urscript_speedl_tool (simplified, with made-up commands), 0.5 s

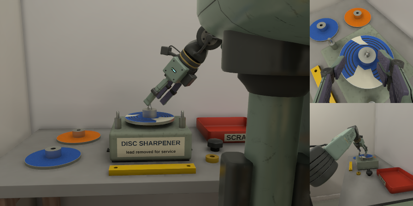R 4 130 809, -57 73 36, 54 0 84, 64. Camera 304, 0 18 98, 100 0 0

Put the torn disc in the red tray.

speedl(in_tool([-0.010, 0.020, 0.073, -0.08, 0.06, 0.08]), a=5)
rq_move(120)
